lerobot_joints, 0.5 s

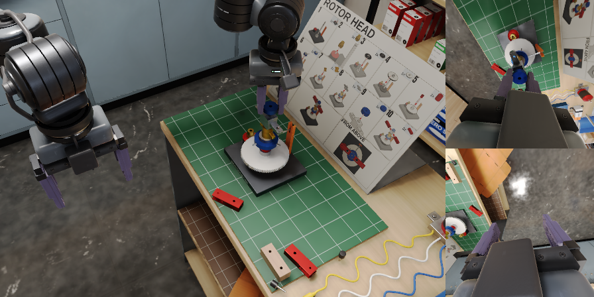R joints -17 7 -18 119 7 -101 12, 313 -168 1127, 0 0 -100, 0 -100 0, 94. L joints -26 4 -21 114 66 -84 104, 234 211 1052, 0 0 -100, 51 86 0, 30. Torso joints 785. Base. Camera 728 -167 1619, -58 31 -75, 48 88 0
{"right_j1.pos": -16.9, "right_j2.pos": 7.1, "right_j3.pos": -18.0, "right_j4.pos": 119.4, "right_j5.pos": 6.9, "right_j6.pos": -101.2, "right_j7.pos": 12.5, "right_grip.pos": 100, "left_j1.pos": -26.3, "left_j2.pos": 3.5, "left_j3.pos": -20.5, "left_j4.pos": 113.6, "left_j5.pos": 66.1, "left_j6.pos": -83.7, "left_j7.pos": 103.6, "left_grip.pos": 32, "t1.pos": 785.5, "forward.pos": 0.0, "left.pos": 0.0, "turn_left.pos": 0.0}

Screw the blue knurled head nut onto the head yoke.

{"right_j1.pos": -16.9, "right_j2.pos": 7.1, "right_j3.pos": -17.9, "right_j4.pos": 119.3, "right_j5.pos": 6.9, "right_j6.pos": -101.2, "right_j7.pos": 12.4, "right_grip.pos": 100, "left_j1.pos": -26.7, "left_j2.pos": 1.3, "left_j3.pos": -18.9, "left_j4.pos": 112.6, "left_j5.pos": 64.8, "left_j6.pos": -81.7, "left_j7.pos": 102.6, "left_grip.pos": 0, "t1.pos": 785.5, "forward.pos": 0.0, "left.pos": 0.2, "turn_left.pos": 0.0}
